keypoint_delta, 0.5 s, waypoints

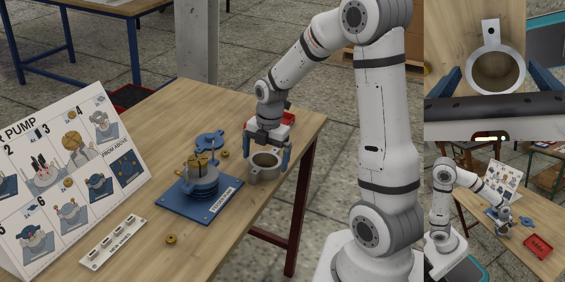R 154 687 956, 0 100 0, 84 0 -55, 110. Camera 725, 0 55 84, 100 0 0

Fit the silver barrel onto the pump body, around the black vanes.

R501504501533501478466501522
